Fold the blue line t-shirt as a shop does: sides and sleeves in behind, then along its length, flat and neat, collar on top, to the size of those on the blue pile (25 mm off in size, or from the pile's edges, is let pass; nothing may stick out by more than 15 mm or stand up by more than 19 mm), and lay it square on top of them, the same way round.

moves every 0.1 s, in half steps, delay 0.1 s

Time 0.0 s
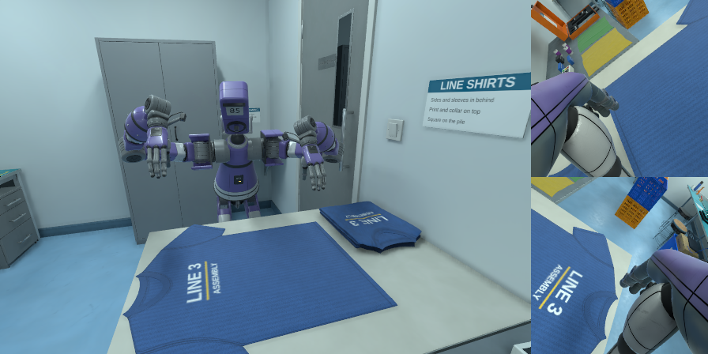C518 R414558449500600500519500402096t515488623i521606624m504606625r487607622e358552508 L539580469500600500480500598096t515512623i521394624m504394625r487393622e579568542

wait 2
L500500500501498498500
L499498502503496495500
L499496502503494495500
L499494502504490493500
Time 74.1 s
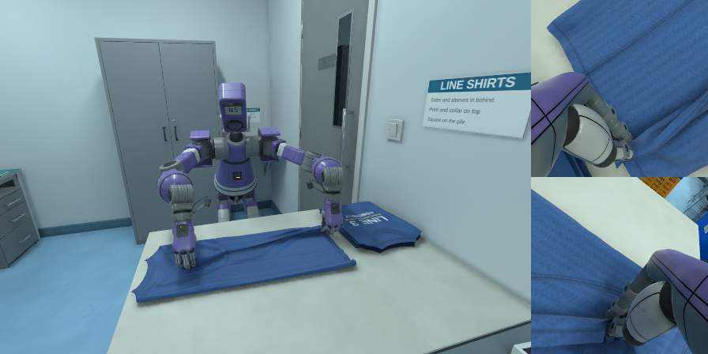C518 R436629418497599514519514403000t515537625i522551626m506550625r487547622e400578503 L555630468490585552484447583000t515463625i522450626m506449626r487453622e554579538

hold
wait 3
Rt504535482i497480490m499492495r500502500 Lt504463481i497521490m499510494r500497500
Rt502514494i499499499m499505499r500508500 Lt502484493i499501499m498496498r500492500
Rt500489499i499517500m498515500r498527502 Lt500509499i500483501m498485500r498473502
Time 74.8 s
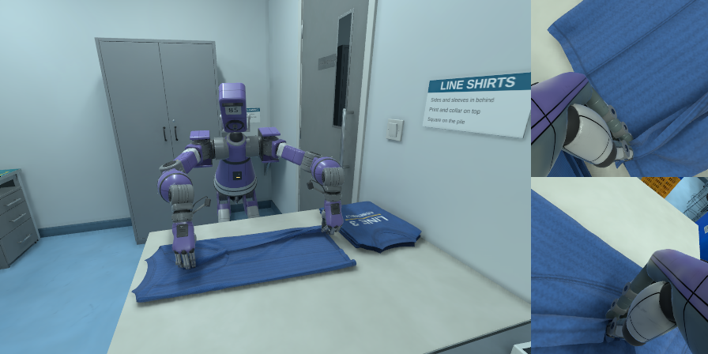C518 R436629418497599514519514403000t515538625i522551626m505550625r487548622e400578503 L555630468490585552484447583000t515463625i522449626m505449626r487452622e553579537

Rt500479500i500522500m499520500r499529501 Lt500519499i499478500m500481500r499471502
Rt500475501i499521499m499518500r501520500 Lt500525500i499478499m500483499r500480500
Rt500485500i500513499m500514500r502507498 Lt499516500m500487499r501493498
Rt500496500m500507501 Lt500505500i500495499m500493500
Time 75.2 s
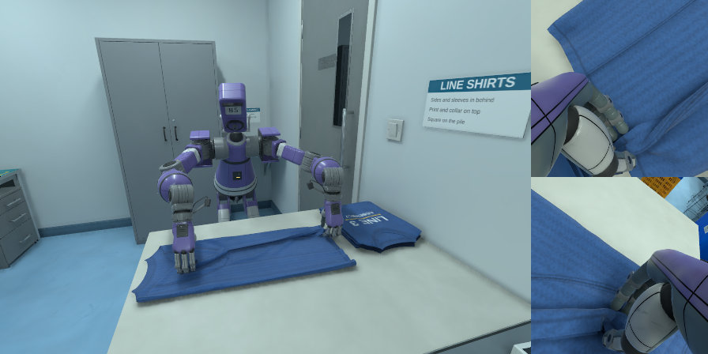C518 R436629418497599514519514403038t515519624i521573626m504571625r487576623e400578503 L555630468490585552484447583037t515480624i521427626m504429625r487424623e553579537

Ri500501500 Lm500497501
hold
Rt500501500
L500498500
R501500498 L500498498
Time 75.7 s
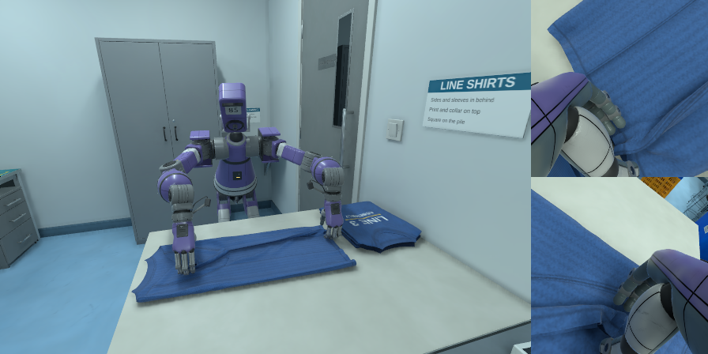C518 R436629418497599514519514403042t515518624i521575625m504576626r488576622e400578503 L555630468490585552484447583042t515482624i521425625m504425626r487424622e553579537

R501498498 L501498498
L501496498
R500498498 L501496496
R500498498 L499496496
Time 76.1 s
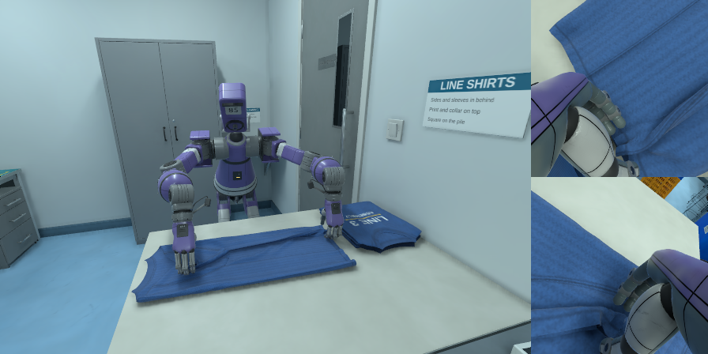C518 R437629418497599514519514403042t515518624i521575625m504576626r488576622e401578503 L555629467490585552484447583042t515482624i521425625m504425626r487424622e553578537

R501498498 L499496496
R501498498498500500500 L501494496498500500500
R501496496 L501494496
R499496496 L501494496
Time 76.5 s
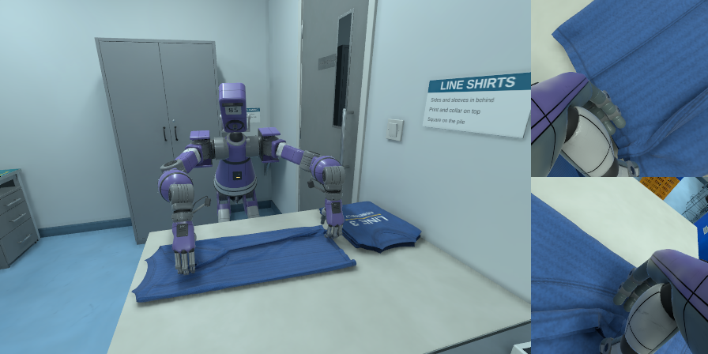C518 R437628417497599513519513403042t515518624i521575625m504576626r488576622e402578503 L555628466490585551484448584042t515482624i521425625m504425626r487424622e552578536

R501496498498500499500 L501494494
R501498498 L502494493498500499500
R499496496 L501494494
R502492493498500500500 L502492491494500499500
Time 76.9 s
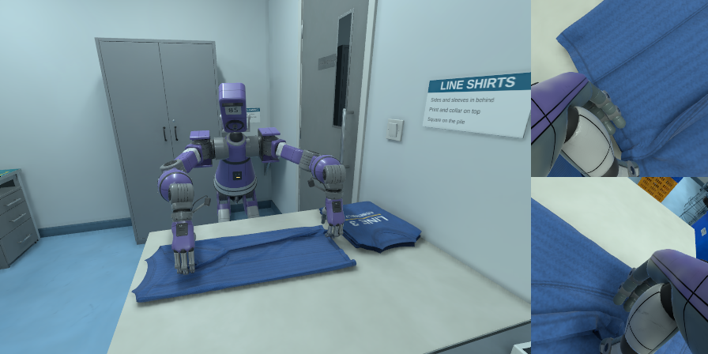C518 R437627417498599512519512402042t515518624i521575625m504576626r488576622e402577503 L555627465490586550484449584042t515482624i521425625m504425626r487424622e551577535

R502488493498500499500 L502488489491500498500
R501484494496500499500 L502484489489500497500
R499478494496500499500 L502480489487500497500
R501472496494500499500 L502476491487500497500
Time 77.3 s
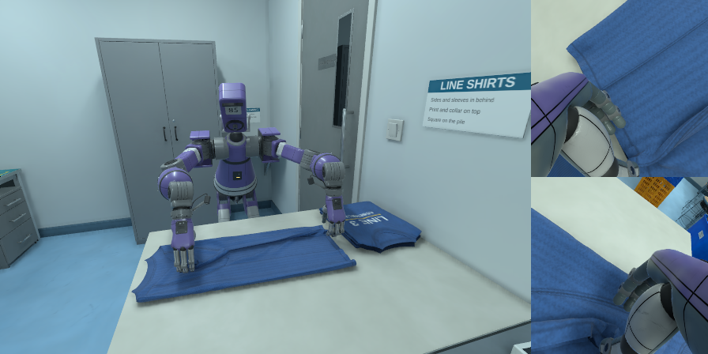C518 R437625415498600510519510402042t515518624i521575625m504576626r488576622e402576502 L555624463492589545483455587042t515482624i521425625m504425626r487424622e553576536

R501468498494500499500 L501472494485500497500e525490517
R500464500496500499500 L499468496485500497500
R498462507496498499500 L498464500483498498500
R497458513496496499500 L497462503481492497500
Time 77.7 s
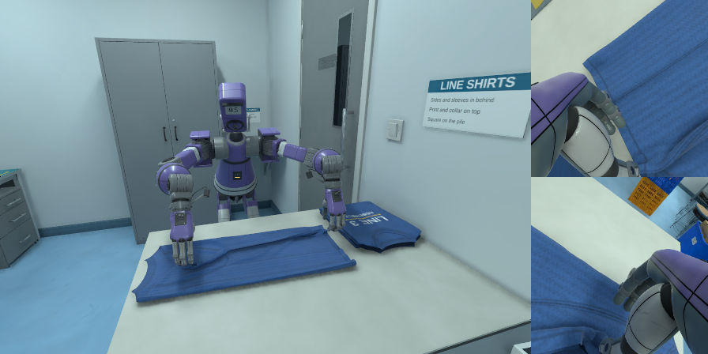C518 R437618415499600506519506402042t515518624i521575625m504576626r488576622e400574503 L555618461494594535482465592042t515482624i521425625m504425626r487424622e557575540

R494452526496494499500 L494458510480490495500
R491448539496492499500 L491454513480488495500
R487450548498492499500 L491454515483490496500
R486450551498494499500 L492456516483490496500
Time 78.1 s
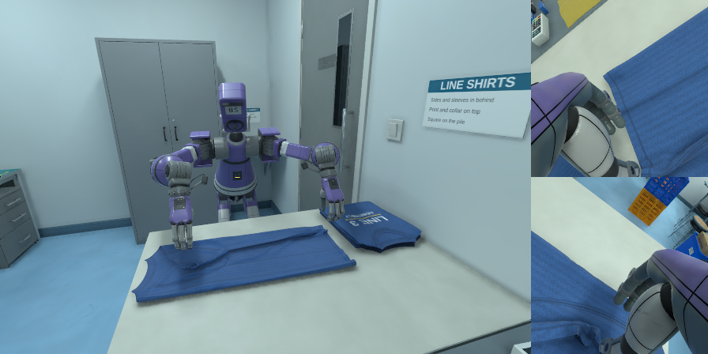C518 R436608421499600502523502403042t515518624i521575625m504576626r488576622e390571505 L554609463495598520474480594042t515482624i521425625m504425626r487424622e564574547

R488450550498496499500 L492458516485492497500
R489456548498496499500 L492462516487492497500
R492470535500496500500 L493472512491494498500
R496488515
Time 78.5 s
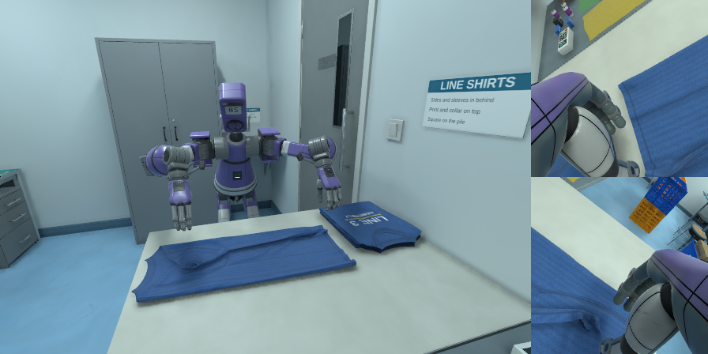C518 R433598431500600499527499404042t515518624i521575625m504576626r488576622e378569509 L552600466497600509468491594042t515482624i521425625m504425626r487424622e569573552

hold
R500500498
hold
Rt504502501i500504500
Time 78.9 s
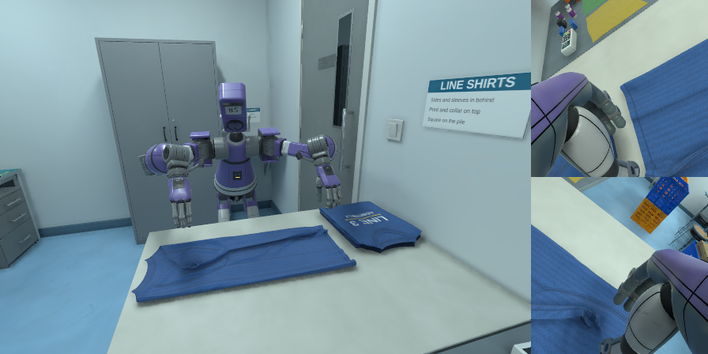C518 R433597432500600500527500404042t515518624i521575625m504576626r488576622e377568509 L552600466497600508467491594042t515482624i521425625m504425626r487424622e569573553

Rt529517498i501519499m500512502r499505501
Rt549538486i503541492m500536501r498517501
Rt549557468i505557478m500556491r496549491
Rt522565456i505547475m501559479r496554484
